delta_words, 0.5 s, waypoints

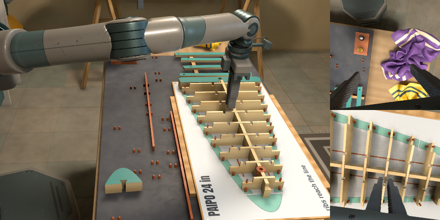R 234 644 1005, 0 100 0, 10 0 -100, 13. L -106 514 1565, 0 100 0, -38 0 92, 128. Base. Camera 1620, 2 56 83, 100 -4 0

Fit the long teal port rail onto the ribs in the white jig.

R up 4 tipaway 0 L right 0 tipaway 0 B500500501
